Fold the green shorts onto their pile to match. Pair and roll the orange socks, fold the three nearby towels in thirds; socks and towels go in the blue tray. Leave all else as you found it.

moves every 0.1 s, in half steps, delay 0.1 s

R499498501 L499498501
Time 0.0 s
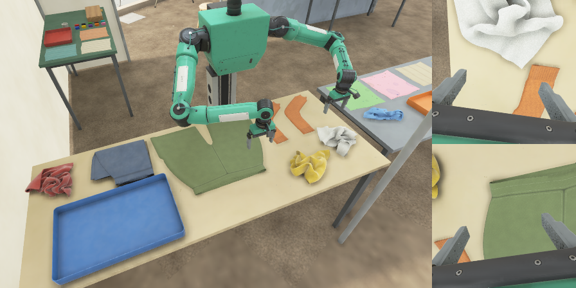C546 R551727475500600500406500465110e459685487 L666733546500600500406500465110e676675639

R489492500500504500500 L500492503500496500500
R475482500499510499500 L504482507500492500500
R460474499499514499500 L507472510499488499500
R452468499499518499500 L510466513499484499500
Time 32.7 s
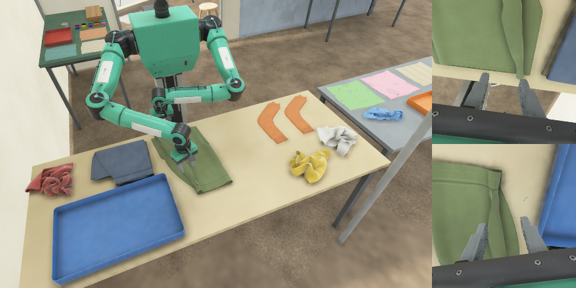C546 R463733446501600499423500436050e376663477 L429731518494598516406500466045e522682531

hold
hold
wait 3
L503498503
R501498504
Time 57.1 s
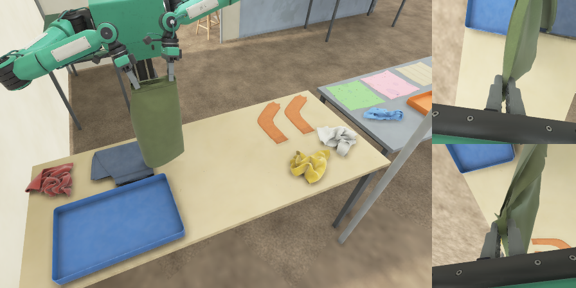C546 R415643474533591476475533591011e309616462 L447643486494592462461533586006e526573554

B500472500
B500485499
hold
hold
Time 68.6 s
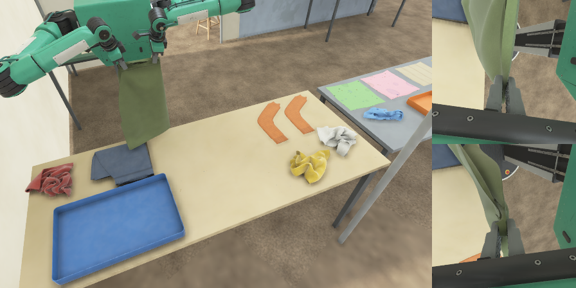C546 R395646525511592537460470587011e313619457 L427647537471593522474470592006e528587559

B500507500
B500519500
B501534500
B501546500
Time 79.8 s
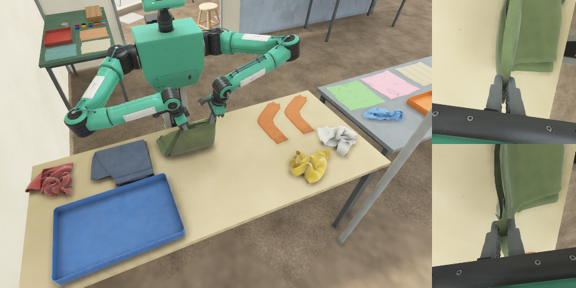C546 R461708487516596524462484591011e362667454 L492708499475596510470483594006e583636540

R490498515 L490498515 B508501500
R493498513 L493498513 B507501500
R494498508 L494498508 B505501500
L497498506
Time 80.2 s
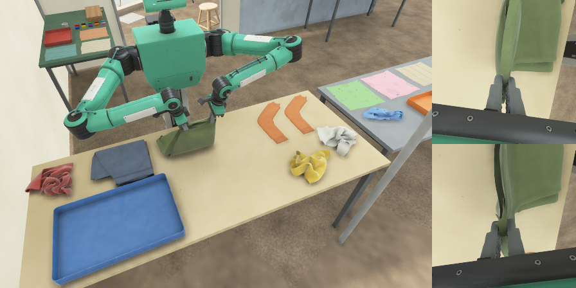C546 R461708487516596524462484591011e363667451 L492708499475596510470483594006e585636538

R499498504
hold
hold
hold
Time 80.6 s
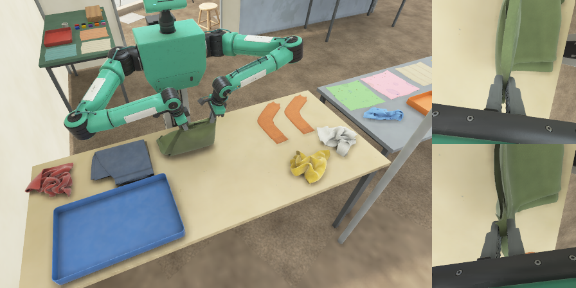C546 R461708488516596524462484591011e363667451 L492708499475596510470483594006e585636538

R500502497 L500502497
R501506496501500501500 L501506496501500501500
R503514492504500501500 L503514492504500501500
R505520485504498501500 L506520486504500501500
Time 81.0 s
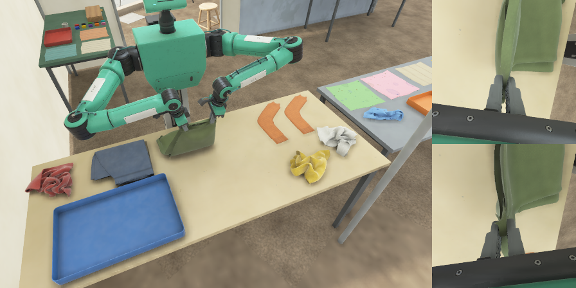C546 R461709487516596525462482591011e363668452 L492709498474596511470482594006e585637537

R506526477504498501500 L507528479504502501500
R509532475506498503500 L509532475506502503500
R509538472508498503500 L510536470508502503500
R512542469508498503500 L513540468508502503500
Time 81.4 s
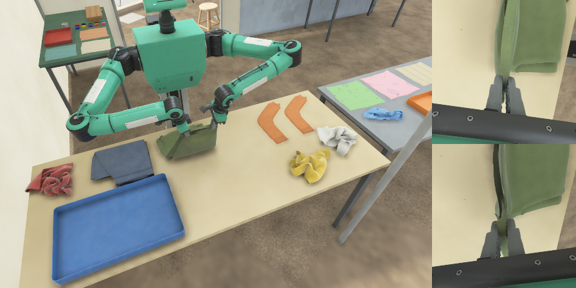C546 R463717480513594531461476589011e364672452 L494717492473595516472476593006e584642534

R512544463508498503500 L513544465508502503500e484530474
R513544462510498504500 L513546462510502504500e481532471
R512548461510498504500 L513548462510502504500e482536473
R514548459510496504500e513512502 L515548461510502504500e478538471
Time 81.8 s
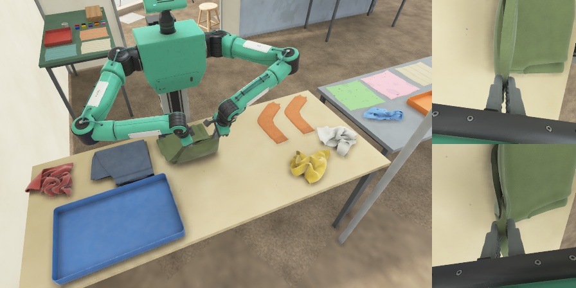C546 R466726473511592537461469587011e368677453 L497726484470593523474469591006e580649529

R512548461511496503500e530522502 L515548461511502503500e474538470
R514546459510498504500 L515548461511502503500e474542470
R514546459510498504500 L516546459510502504500e472540471
R514544459510496504500 L515544461510502504500e468534467
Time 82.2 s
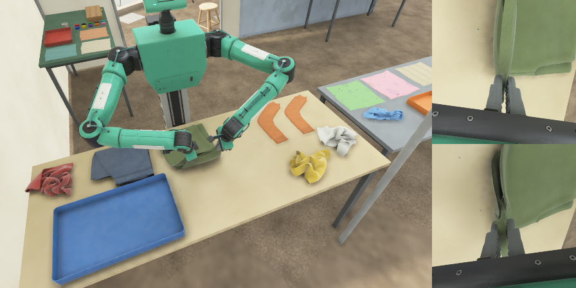C546 R469737463507589545460461583011e374682453 L500737475468589532477460589006e575658523

R512540463510496504500 L512540463508502503500e467536468
R512536463508498503500 L512536463508502503500e465538470
R512534461508498503500 L513534462508502503500
R511540459510498504500 L515540461511504503500
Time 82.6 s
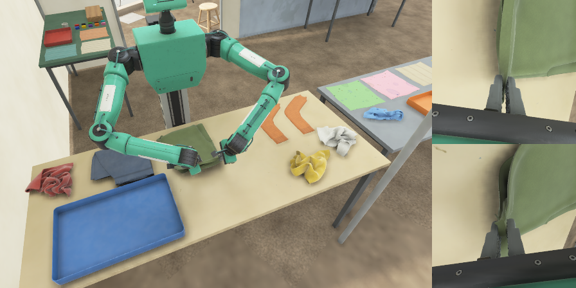C546 R472745455504585552459454578011e383686454 L503746466466586539480453586006e568665517

R514540456511496506500 L516540454511504503500
R515540452511496506500 L518540452511502503500
R515538452511496506500 L518538452511502503500
R514536454510496504500 L515536455511502506500
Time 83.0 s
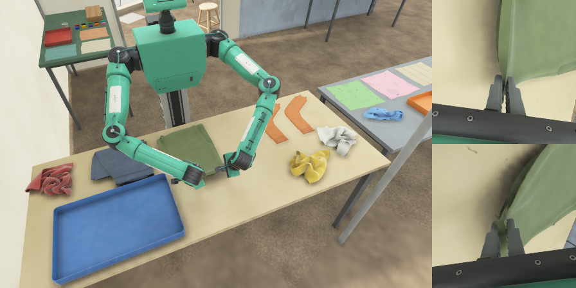C546 R475755445499580561459445572011e398689456 L507755456465581547483445582006e555675509

R512532458507498504500 L513532462510504504500
R509526463507498504500 L512526466508502503500
R506518475506498503500 L509518475506502500500
R502510487 L506510486503502500500
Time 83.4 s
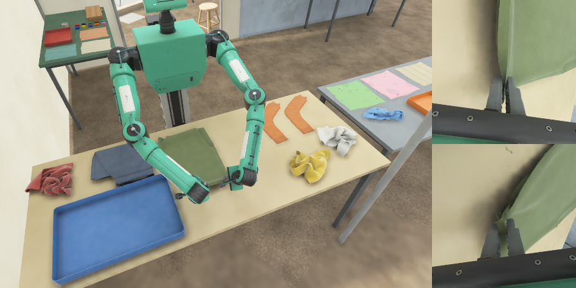C546 R478761436496575566459438567011e419690462 L509761447463575554486438577006e537683503

R497502497499498501500
L500498503
hold
hold
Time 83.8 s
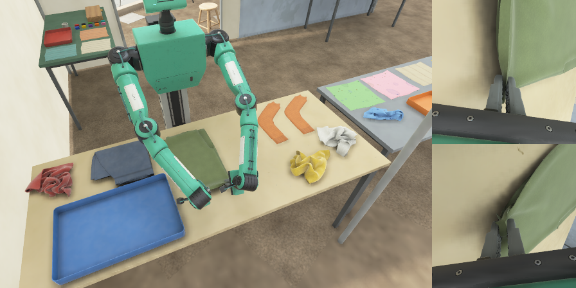C546 R478763434495575566459438567011e423689464 L510763446463575555487437577006e533684502

hold
R496496504500500500508 L499498504501500499503
hold
R497494503500500500514 L497496506500500500515
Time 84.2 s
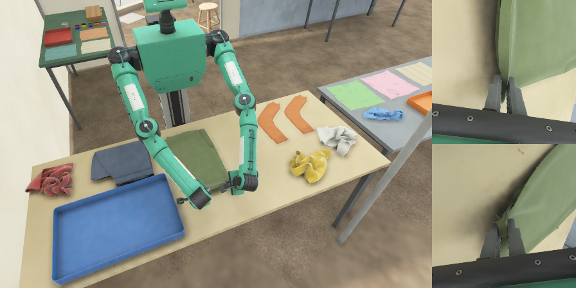C546 R478763434495574567459438567022e423689464 L510763445463575555486437576020e531685501

L500494506
R500492506500500500512 L501492504500500500511
R499492504 L500492503
R497492500499500499500 L497490500497500500500
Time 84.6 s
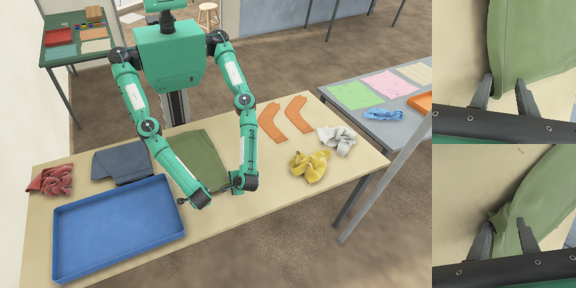C546 R479762433495574567459438567038e425689465 L510762445463575555486437576035e532684501

R497488497494502497500 L501488496493498498500
R502482493487504496500 L506484489487498496500
R506476483478506491500 L507478482479496490500e546462511
R507472479472508488500 L506472480472494488500e563450514
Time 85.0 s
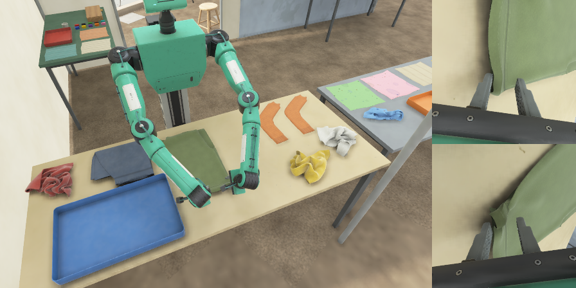C546 R480759430499580559459446573038e415687460 L511760442465581547483445582035e539679503

R507468482469508488500 L509466483469492488500e569448523
R504462487469508488500 L506464489469492488500e566452528
R497458497469508488500 L504458499469492488500e566450531
R490454504471508487500 L503454509470494490500e564446535
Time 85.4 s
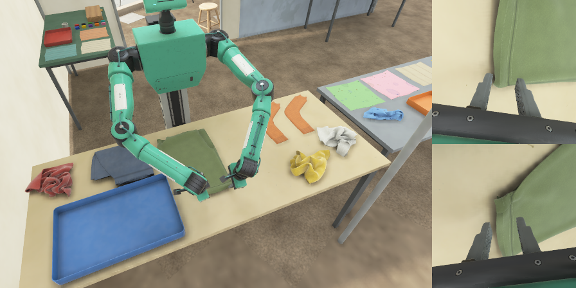C546 R481752427509592539460468586038e397682453 L513752439471592525474467591035e556667508

R484450510472508488500 L503450517470494490500
R478450515475508488500 L500450523472494491500
R478456521480506491500 L498456527480494494500
R477466525487504496500 L497466531487496496500
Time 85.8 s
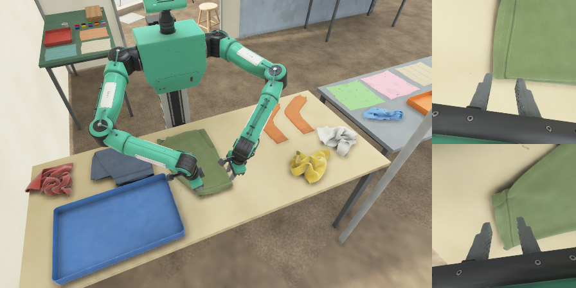C546 R476741431518597518463489592038e379676451 L513741444477597504468489594035e569655517

R474474531492502497500 L494472537492498494500
R468476539494500497500e477496500 L489476544494500494500e518470519
R462476550496500499500e450490503 L486478552497500494500e517468517
R456476559496502499504 L486478561499498493505
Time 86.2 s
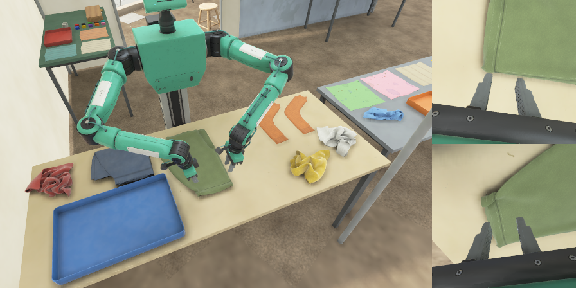C546 R470737438520597514464494593038e369673452 L511737452480598499467494594035e574648522

R454478564496502499500 L483480566500500492500
R453478570497500500500 L482478568499500490500
R452482574496500501500 L480482572500500489500e504468510
R452484574496500501508 L480484572502500490510
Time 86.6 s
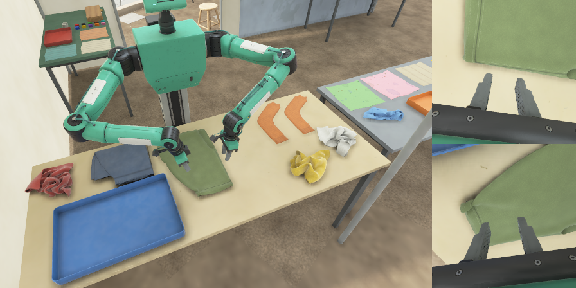C546 R459732455520597510465498594050e357671454 L507733469489599498467498594039e577642526

R453484573 L480482572502500490500
R455484568499500501500 L482484568502500490500
R458488566e466488511 L482488562502500490500
R462490559499500501500 L485490556503500492500
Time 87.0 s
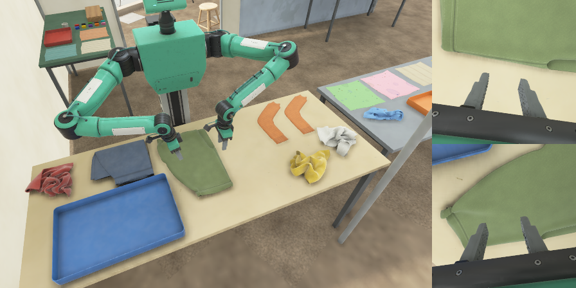C546 R451730468520598508465499594050e347670457 L504730481495600499466500594045e578636528

R469490549 L488490548503500492500
R475494541 L489492538502500493505
R484494529500500500500 L492494527
R490496518 L494498517501500499500
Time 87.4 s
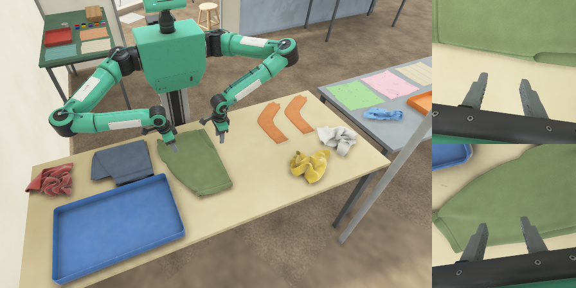C546 R446728476520598507465500594050e343669458 L502728489500600500466500594050e577634527

L497498508
L500498503
hold
hold
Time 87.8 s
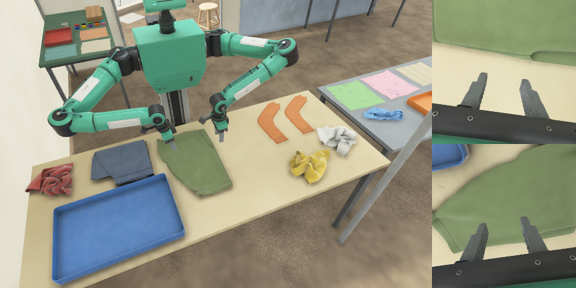C546 R445728477520598508465500594050e343669458 L502728490500600500466500594050e577634527

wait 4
R501500501
hold
hold
hold
R497510506497500503500 L493510507
R493524507496500507500 L486524514
R487542510497500511500 L477542519e486522477
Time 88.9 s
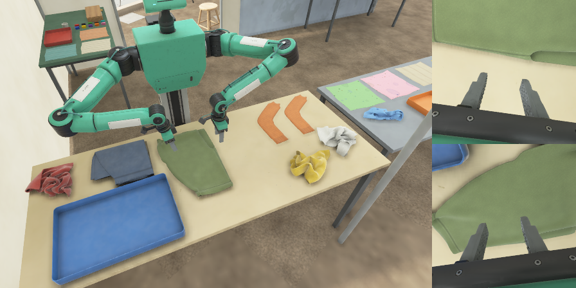C546 R445730478518598506465500594050e344671458 L501730491500600500466500594050e576636526

R481556510494502514500 L470554526e478528468
R479568512493500515500 L464566532
R477572514494500517505 L463570530500500500505
R480570514494500514500 L468572528
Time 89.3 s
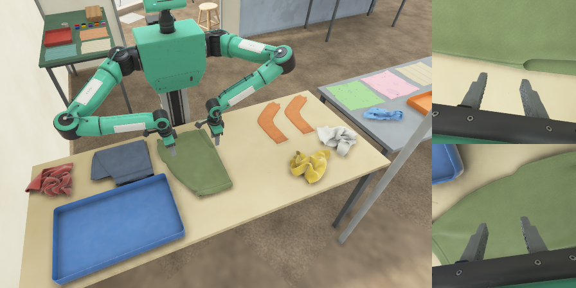C546 R441745480506600503466500594055e348676458 L493745497500600500466500594055e571644519

R486564511494500511500 L473566524
R491554508 L481556515
R496548507499500504500 L489546508
R497540506e510514502 L493540504
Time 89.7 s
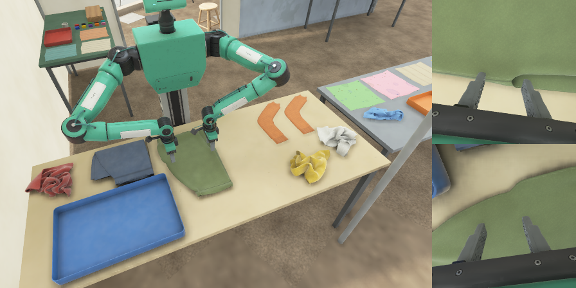C546 R438758481500600500466500594055e351683459 L489758500500600501466500594055e567655515

R499538504 L496538504
R500534503 L497536503e490522493
R499530504 L497532503
R499522504 L497522503
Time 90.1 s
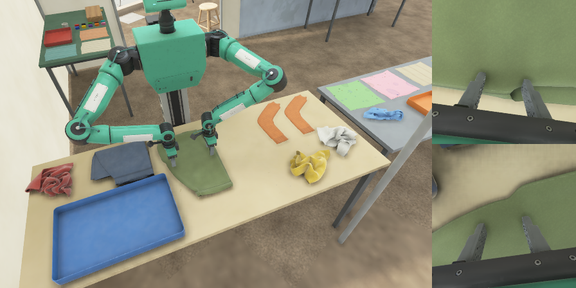C546 R438765482500600500465500594055e352686460 L488765500500600500466500594055e564660514

R500514503 L499514504
hold
R500506503
hold
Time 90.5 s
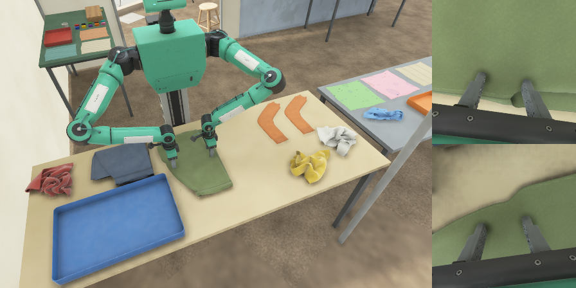C546 R438767482500600500466500594055e352687460 L488767500500600500466501594055e564661514

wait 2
R500506503500500500490 L500506503501500501490
R500506503500500500490 L500506503501500501490
L500506503500500500490
R499506501500500500503
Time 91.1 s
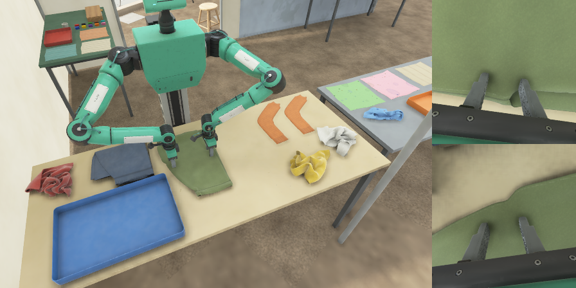C546 R438767482500600500465500594045e352687460 L488767500500600499466501594045e564661514

R499506501500500500494 L500506503503500500493
R499506501500500500490
hold
hold
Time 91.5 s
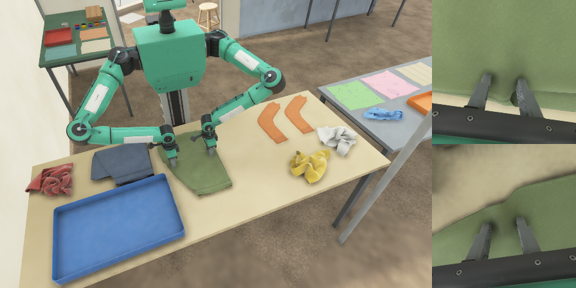C546 R438767482500600500465500594038e351687460 L488767500500600500466500594039e564661513

R499506501500500500491 L500506503500500500490
L500506503500500500490
R499506501500500503490 L501506504501500501490
R499506501500500503490 L501506504503500500490
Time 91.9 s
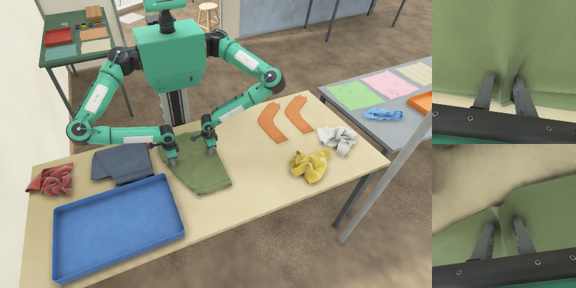C546 R438767482500600500465500594021e352687460 L488767500500600500466500594021e564661514

R499506501500500500490 L501508504501500499490
R499506501500500500490 L501508504500500500490
R499506501500500500493 L501506504500500500494
R499506501500500500493 L501508504503500500494
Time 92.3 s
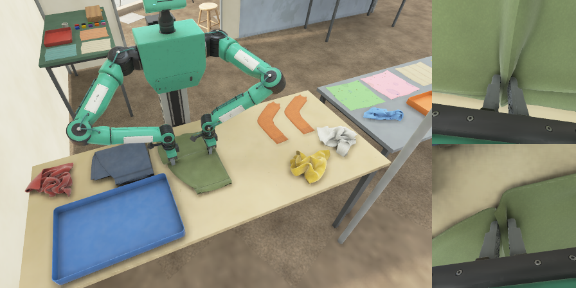C546 R438767482500600500465500594010e351687460 L488767500500600499466501594009e564661514

R500506500499500501495
R500506500499500501495
R500506500500502500495
hold
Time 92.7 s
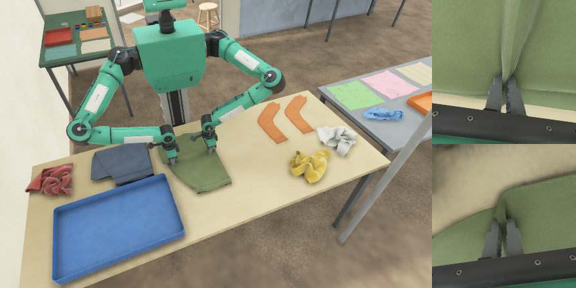C546 R438767482500600500466500594009e351687460 L488767500500600500466500594007e564661514

hold
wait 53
R499494501 L501494504
R499478501 L501480504
R500462500 L500464503
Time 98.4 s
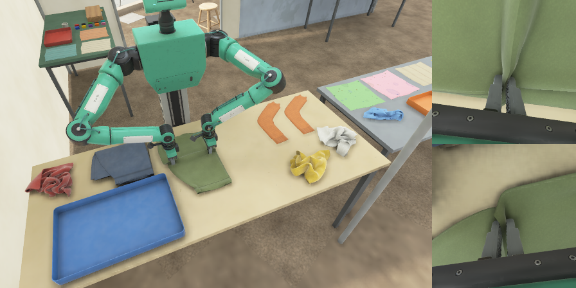C546 R438764482501600500466500594009e351686460 L488764500500600500466500594007e565660514

R499452501 L500450503
R500444503 L500442503e507460504
R501438501 L500440503e506454503
R500436503 L501436501
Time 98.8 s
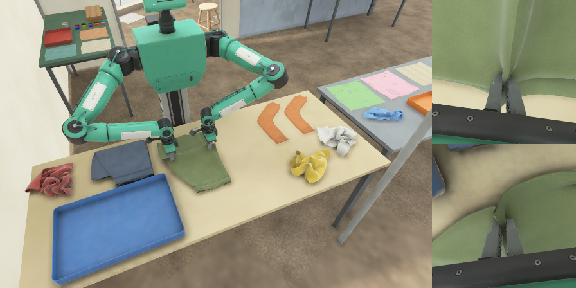C546 R438754482501600500466500594009e350681459 L488754500500600500466500594007e566652515

R499434501 L501432501
R499428501 L500428503
R500430503e503460489 L500430503
R501430501 L501430501
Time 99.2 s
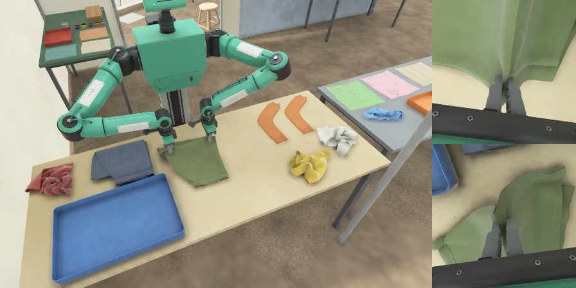C546 R438739482501600500466500594009e349673457 L488739500500600500466500594007e569642517

R501430501 L501432501e505452514
R500434500 L499434501
R499438501 L499438501
R500444503 L500444503
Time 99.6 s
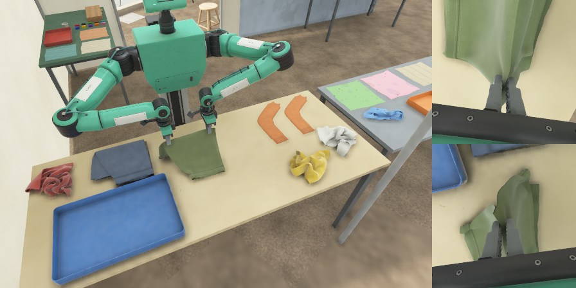C546 R438723482501600500466500594009e349666455 L488723500500600500466500594007e570632521

R500450503 L500450503
R500458503 L501458501
R500466503 L501466501
R501480501 L499480501
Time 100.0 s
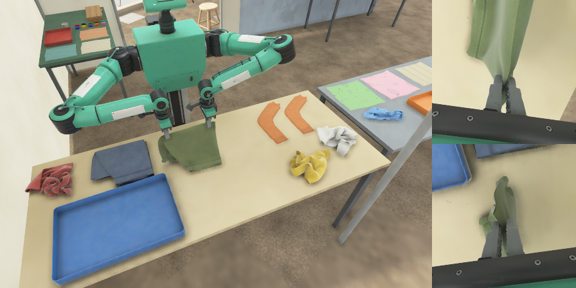C546 R438715482500600500466500594009e349661454 L488715500500600500466500594007e571627523

hold
hold
hold
hold
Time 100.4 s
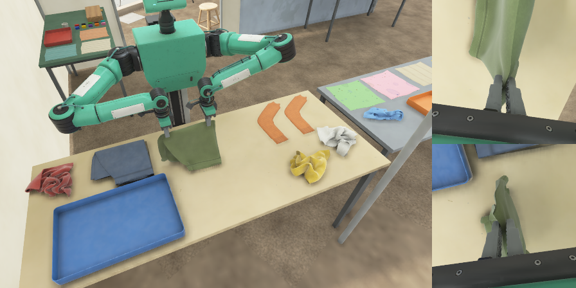C546 R438715482500600500466500594009e350661454 L488715500500600501466499594007e571627523

hold
L501498504
hold
hold
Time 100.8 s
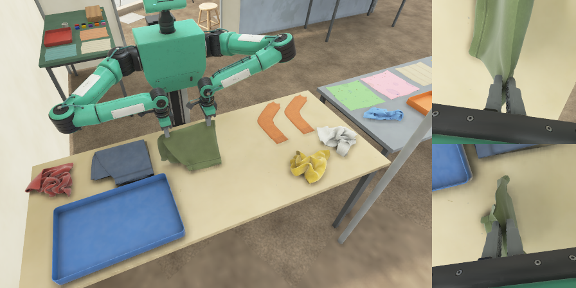C546 R438715482500600500466500594009e350661454 L488715500500600500466500594007e571627524

hold
R499494501 L501496501e496492499
R499484501e500482500 L501486501e497482500
R500470503e501468499 L500470503e500472500
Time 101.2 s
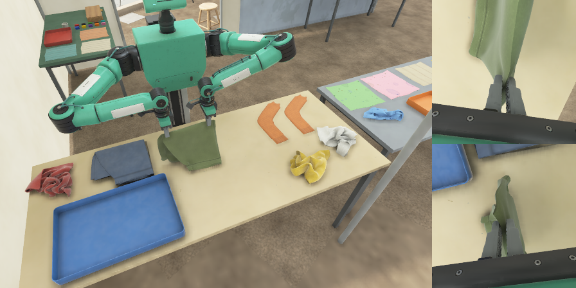C546 R438713482500600500466500594009e349659454 L488713500500600501466499594007e571625524

R500456503e501460499 L499454504e501462501
R500446503e501454499 L500446503e501456501
R500448503e501456499 L500450503e501456501
R500456503e501460499 L500458503e500460500
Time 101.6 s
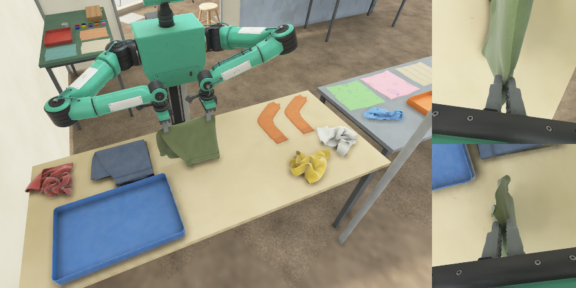C546 R438703482500600500466500594009e350650454 L488703500500600500466500594007e571615524

R499462501e500462500 L500462503e500464500
R499464501e500464500 L500462503e500466500
R500464503e500466500 L500464503e501468499
R500458503e503462500 L500458503e501462499
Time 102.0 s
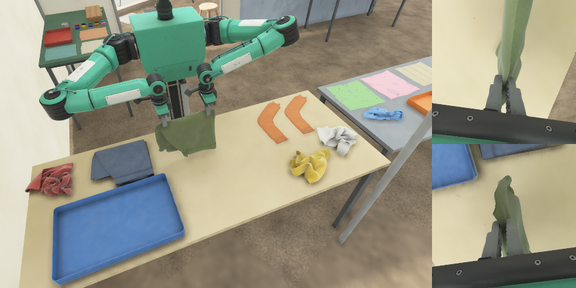C546 R438694482500600500466500594009e350642454 L488694500500600501466499594007e571607524

R500460503e500460500 L500460503e500460497
R500472503e500468500 L500472503e499468496
L500488503
R499496501
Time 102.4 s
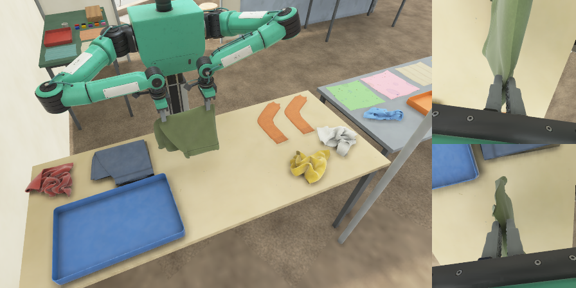C546 R438690482500600500466500594009e350635454 L488690500500600500466500594007e571601523

hold
hold
hold
L500498503
